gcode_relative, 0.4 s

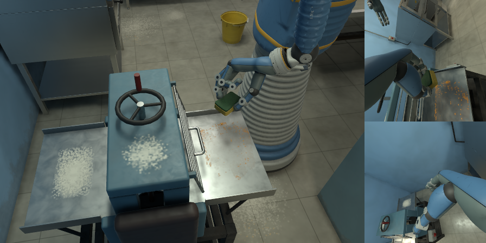R 831 -64 1386, -3 88 -47, 90 -17 -39, 154, tips 26 -17 196, 37 167 199, 7 168 200, -22 168 194. L 475 498 1006, 49 24 -84, -55 83 -7, 53, tips 26 -34 198, 42 -112 200, 11 -113 200, -19 -65 104. Camera 778 1251 1753, -10 -66 -74, -99 16 -1

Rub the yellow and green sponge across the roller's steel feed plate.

T1 G91 G1 X-0.1 Y-0.3 Z0.0
T2 G91 G1 X-0.8 Y0.5 Z0.1 A0.0 B0.0 C0.0 S37.8
